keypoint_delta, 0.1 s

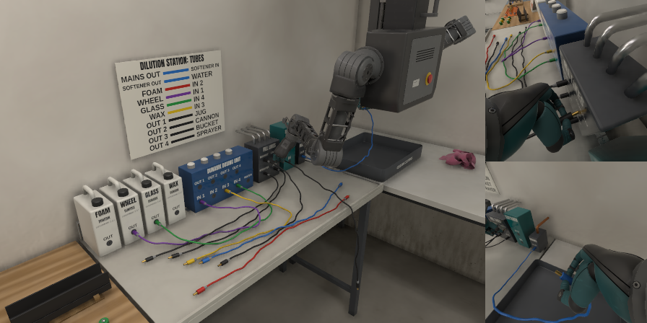R 639 513 1856, -15 89 -44, -74 20 64, 1, tips 20 36 106, 18 59 108, 6 46 63, -10 44 56. L 162 692 1633, -3 87 49, 67 -35 66, 1, tips 19 -35 105, 19 -57 107, 7 -45 63, -11 -44 56. Base. Camera 789, -1 39 92, 100 3 0

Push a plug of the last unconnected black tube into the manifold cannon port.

R500500500496501503503500497t500509496i502490494m500500500r500500499 L499507498496502497503499503t503483491i504516490m500500500r500500500 B500500500
